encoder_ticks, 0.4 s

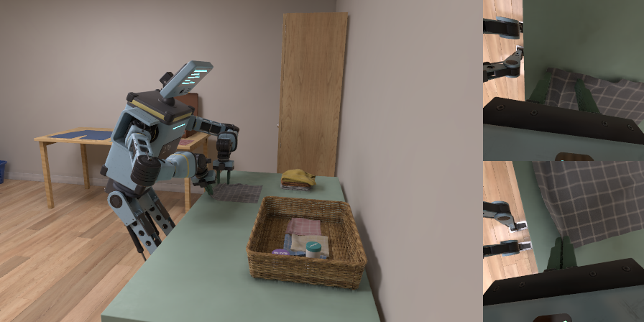R joints 86 61 -84 136 -118 57 -16, 368 -143 39, 19 46 -87, 98 -1 21, 2. L joints 97 31 -90 120 72 -89 -1, 377 87 19, 0 -1 -100, 100 -1 0, 44. Torso joints 423. Base. Camera 824 -1709 622, -18 95 -25, 98 19 1
3026,2739,1096,3600,706,2702,1871,2,3147,2396,1019,3410,2863,1038,2032,44,423,0,0,2048

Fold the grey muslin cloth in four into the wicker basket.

3026,2739,1096,3600,706,2702,1871,0,3143,2396,1016,3405,2857,1042,2028,44,423,0,0,2048
